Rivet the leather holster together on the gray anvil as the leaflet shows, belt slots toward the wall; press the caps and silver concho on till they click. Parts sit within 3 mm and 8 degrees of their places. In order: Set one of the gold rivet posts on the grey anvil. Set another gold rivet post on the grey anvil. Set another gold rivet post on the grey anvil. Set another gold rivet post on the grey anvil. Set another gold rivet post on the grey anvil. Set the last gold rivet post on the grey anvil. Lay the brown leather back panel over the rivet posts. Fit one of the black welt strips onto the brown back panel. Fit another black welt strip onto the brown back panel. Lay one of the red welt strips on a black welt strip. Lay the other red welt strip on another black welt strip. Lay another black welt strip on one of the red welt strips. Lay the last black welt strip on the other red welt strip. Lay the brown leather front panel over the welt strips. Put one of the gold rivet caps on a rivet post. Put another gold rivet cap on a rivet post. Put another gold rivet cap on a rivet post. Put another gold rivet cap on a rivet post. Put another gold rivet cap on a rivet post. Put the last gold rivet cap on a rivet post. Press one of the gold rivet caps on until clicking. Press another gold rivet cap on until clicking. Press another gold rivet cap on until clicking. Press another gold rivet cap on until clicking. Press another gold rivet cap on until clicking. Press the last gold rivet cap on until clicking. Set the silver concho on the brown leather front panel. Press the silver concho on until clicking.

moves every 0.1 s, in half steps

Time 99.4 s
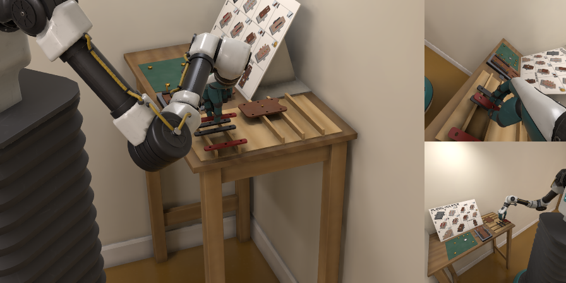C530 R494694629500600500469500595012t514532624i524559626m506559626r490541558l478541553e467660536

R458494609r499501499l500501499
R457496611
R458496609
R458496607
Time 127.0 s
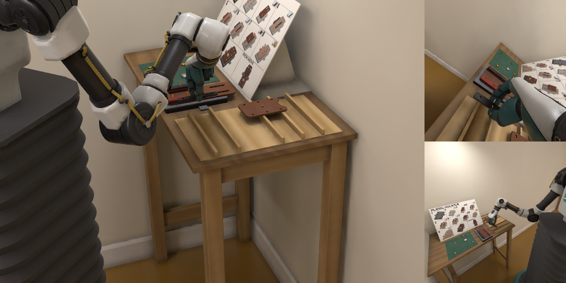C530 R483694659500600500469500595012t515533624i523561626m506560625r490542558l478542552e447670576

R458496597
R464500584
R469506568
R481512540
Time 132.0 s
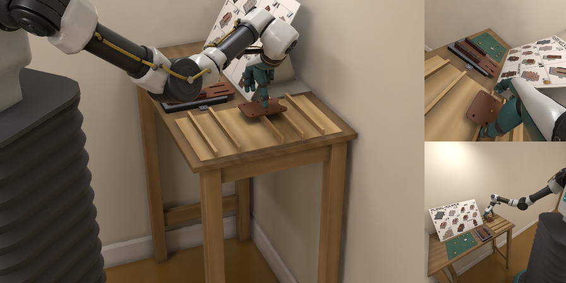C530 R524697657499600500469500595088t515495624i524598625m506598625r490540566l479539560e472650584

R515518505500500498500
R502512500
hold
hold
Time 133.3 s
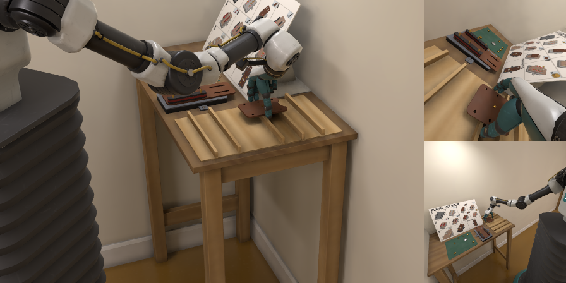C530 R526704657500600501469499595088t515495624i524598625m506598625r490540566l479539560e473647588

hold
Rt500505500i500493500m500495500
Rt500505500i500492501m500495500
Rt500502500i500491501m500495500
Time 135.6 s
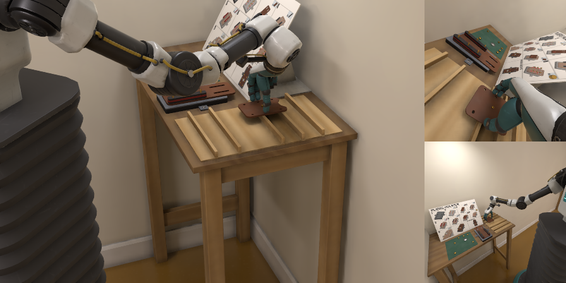C530 R525701657500600500469500595056t515514625i523584626m506586625r490541557l478541552e473648587

R463452484t500505499i500495500m500495500r500501502l500500501
R434466473t500499500i500498500m500498501r500499507l501498506
R428482470t500503500i500495500m500495501r500498508l501498508
R454490482t500503500i500495500m500495500r500499506
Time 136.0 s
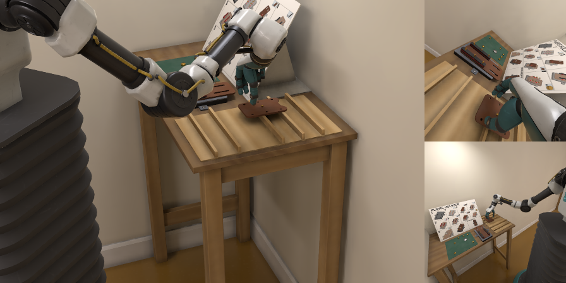C530 R516695653501600500469500595052t515515625i524581626m506583625r490540563l479539557e469657577

Rm500495500
Rt500504500i500495500m500495500
R498498500500500500500t500504500i500495500m500495500
Ri500494500m500495500
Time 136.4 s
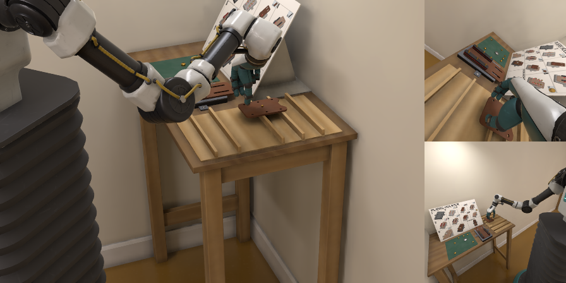C530 R514695653500600500469500595040t515520625i523574626m506576625r490541566l479539560e468658575

Rt500504500i500494500m500495500
Rt500504500i500494500m500495500
Rt500504500i500494500m500495500
Rt500504500i500494500m500495500
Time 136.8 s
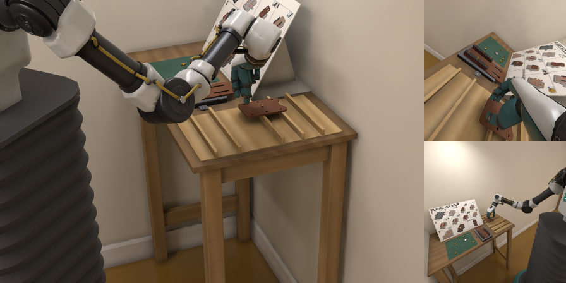C530 R514695652500600500469500595028t515525625i523566626m506570625r490541566l479539560e468658575

R498496500t500505500i500494500m500495500
Rt500505500i500494500m500495500
Rt500505500i500494500m500495500
Rt500505500i500494500m500495500
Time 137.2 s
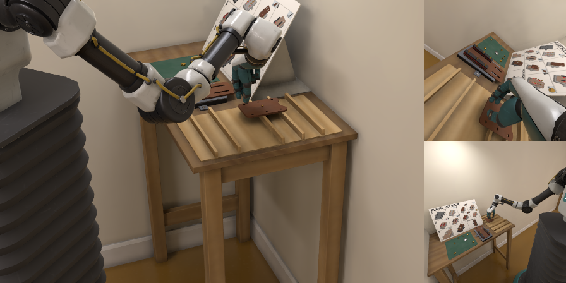C530 R514695653500600500469500595015t516531625i524559626m506563625r490541566l479539560e468658575

Rt499505500i500494500m500495500
Rt499505500i500494500m500495500
Rt500505500m500495500
R500496500t500494500i500507500m500506500
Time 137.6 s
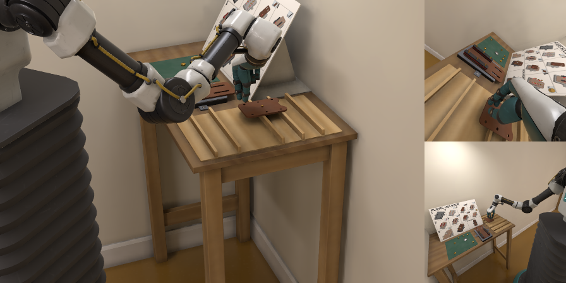C530 R514694653500600500469500595003t515537625i524552626m506557625r490541566l479539560e468658575

R507498503t500481500i501524500m500519500
R517502507t500470500i500535499m500530500
R535506514t500466500i500534500m500532500
R548510520t500476499i499524499m500523499
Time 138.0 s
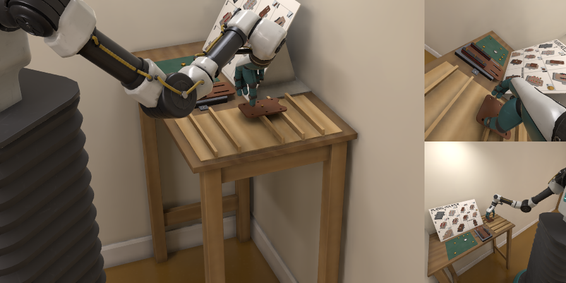C530 R518696654500600500469500595064t515508626i524586626m506587626r490541566l479539560e470655579

R555510523500502500500
R551512522
R535512514m500501500
R517510507
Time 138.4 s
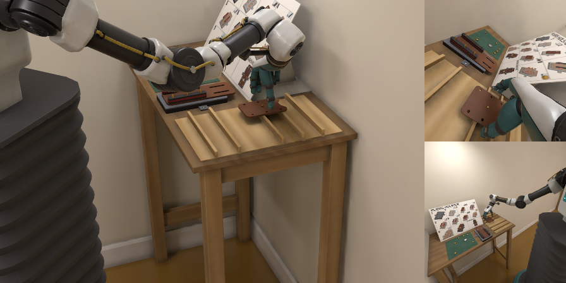C530 R528699658499600500470500595088t515495624i523598626m507599625r490541566l479539560e474645589

hold
hold
R498496498
hold
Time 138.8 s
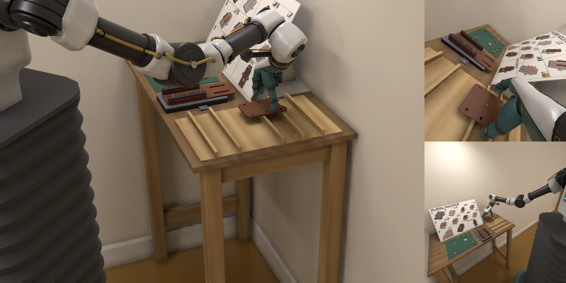C530 R529700658500600500470500595088t515495624i523598626m507599625r490541566l479539560e475644590

hold
R496498499
R496508499
R496518499
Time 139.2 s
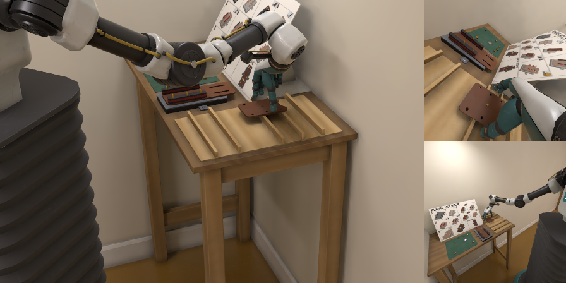C530 R529702658500600500470500595088t515495624i523598626m507599625r490541566l479539560e475643591

R496522499
R496516501
R496508499
hold
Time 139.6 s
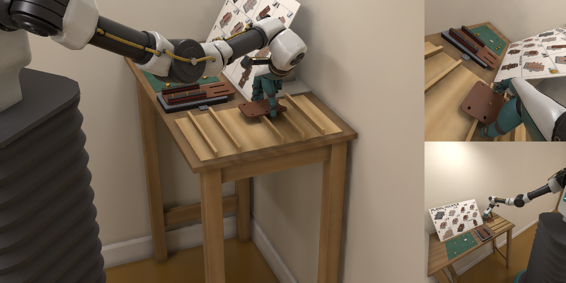C530 R529705659500600500470500595088t515495624i523598626m507599625r490541566l479539560e475642592

hold
hold
Rt500506500i500496500m500495500
hold
Rt500505500i500496500m500495500
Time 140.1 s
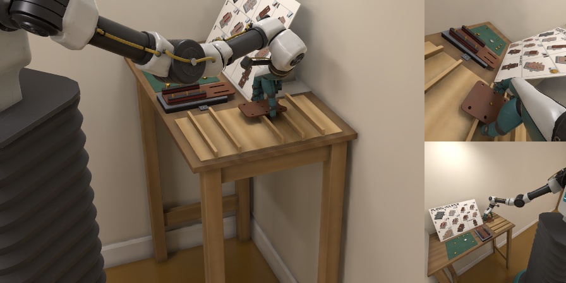C530 R529705658500600500470500595080t515500624i523595626m506595625r490541566l479539560e475643592

Rt500505500i500496500m500495500
Rt500501500i500499500m500495500
Rt500506500i500499500m500498500l500500499
Rt500515501i500496501m500495500r500500498l500500498
Rt501523500i500491501m500492500r500500497l500500497
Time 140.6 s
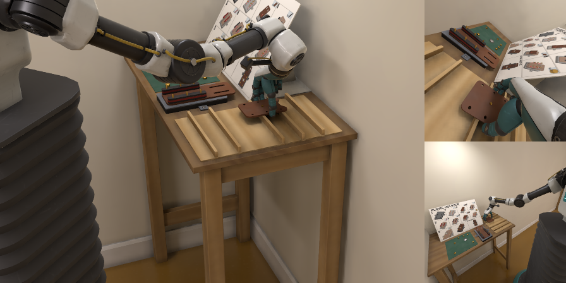C530 R529705658500600500470500595076t515503624i524593626m506593625r490541565l479539558e475643592

Rt501522500i500490501m500490500l501500497
Ri499489500m500488499r500500497
Rr500500497l501501498
Rl500500498
Rr500500497l500500498
hold
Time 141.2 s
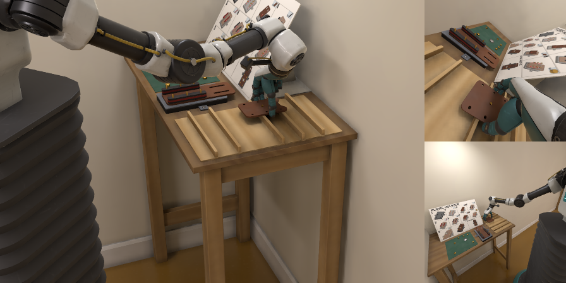C530 R529705658500600500470500595075t515503625i523593625m507593625r490540560l479539554e475643592

R498490498r500501497l500501498
R498482498
R496466499
R491450497r499501499l500501499
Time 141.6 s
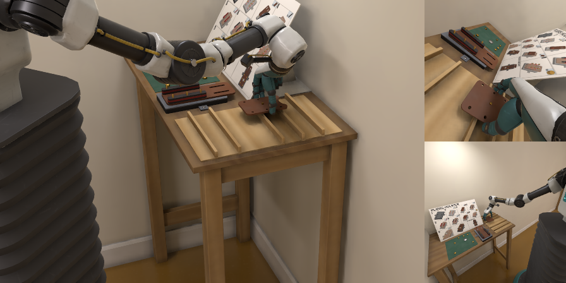C530 R529702659500600500470500595075t515503625i523593625m507593625r491541557l479540552e475643591

R478446492
R456460479
R434476471r500501499l500501499
R416486464
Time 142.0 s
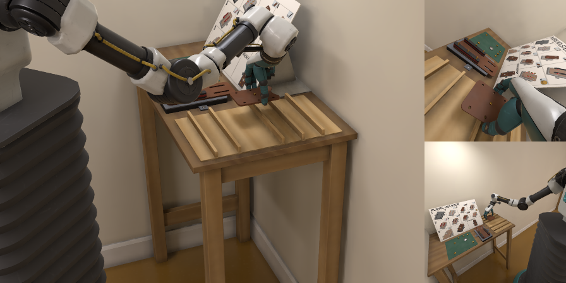C530 R522695656500600500470500595075t515503625i523593625m507593625r490542557l478541551e472652582

R402490462
R394494472
R388496489
R399498524
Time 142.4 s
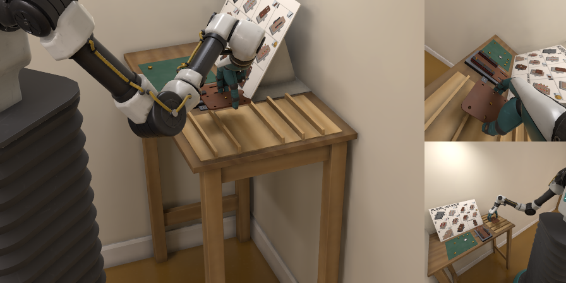C530 R502694650501600500470500595075t515503625i523593625m507593625r490543556l478542551e462664569

R410498556
R425496582
R437496594
R442498598500498500500
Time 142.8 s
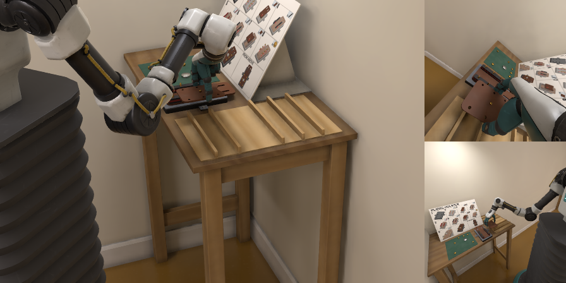C530 R487694665500600500470500595075t515503625i523593625m507593625r490543556l478542551e448667584

R444498595
R451500580
R459502566
R473510543
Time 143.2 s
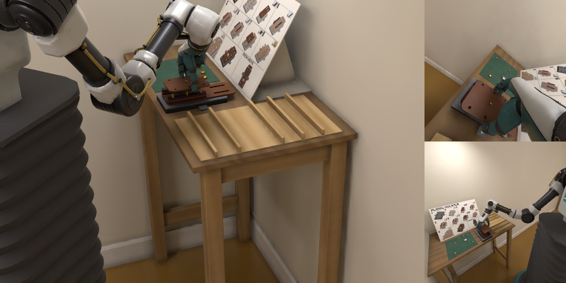C530 R477695682500600500469500595075t515503625i523593625m507593625r490543556l478542551e440662599

R485514521
R493512505
hold
hold
